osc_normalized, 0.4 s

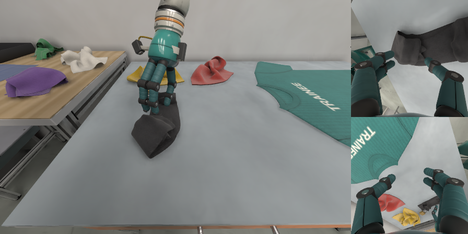R 411 -360 360, 0 1 -100, -82 58 1, 60, tips 0 -39 146, 12 38 147, -12 38 147. L 428 22 231, -38 18 -91, 81 -41 -42, 64, tips 0 41 146, 12 -39 147, -12 -39 147. Base. Head -3 43. Camera 191 -4 404, 73 -4 -68, -5 -100 0

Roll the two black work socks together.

[0.000, 0.000, 0.000, 0.000, 0.000, 0.000, 0.04, 0.000, 0.000, 0.000, 0.000, 0.000, 0.000, 0.000, 0.000, 0.000, -0.041, 0.018, 0.128, -0.142, -0.260, -0.043, -0.04, 0.000, 0.000, 0.000, 0.000, 0.000, 0.000, 0.000, 0.000, 0.000, 0.000, 0.000, 0.000, 0.000, 0.000]
